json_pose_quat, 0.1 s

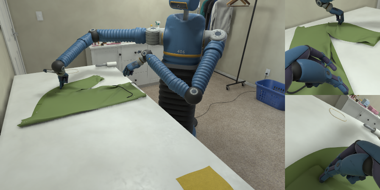R 470 -883 21, 5 -18 -98, -97 -25 0, 0, tips 17 26 145, 15 43 142, 6 38 72, -9 34 59. L 229 -399 102, -32 -39 -86, -78 63 0, 26, tips 16 -12 144, 15 -71 142, 6 -34 81, -9 -31 70. Camera 1633 191 682, -85 -28 -45, -32 95 1
{"right": {"position": [0.470, -0.883, 0.021], "rotation": [0.057, 0.786, -0.612, 0.074], "gripper": 0.000, "thumb": [0.017, 0.026, 0.145], "index": [0.015, 0.043, 0.142], "middle": [0.006, 0.038, 0.072], "ring": [-0.009, 0.034, 0.059]}, "left": {"position": [0.229, -0.399, 0.102], "rotation": [0.235, 0.418, -0.870, 0.112], "gripper": 0.026, "thumb": [0.016, -0.012, 0.144], "index": [0.015, -0.071, 0.142], "middle": [0.006, -0.034, 0.081], "ring": [-0.009, -0.031, 0.070]}}

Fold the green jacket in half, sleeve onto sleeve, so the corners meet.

{"right": {"position": [0.470, -0.886, 0.024], "rotation": [0.058, 0.785, -0.612, 0.074], "thumb": [0.019, 0.072, 0.136], "index": [0.025, 0.002, 0.111], "middle": [0.006, 0.038, 0.068], "ring": [-0.010, 0.036, 0.058]}, "left": {"gripper": 0.027, "thumb": [0.015, -0.011, 0.143], "middle": [0.007, -0.035, 0.081], "ring": [-0.009, -0.031, 0.071]}}
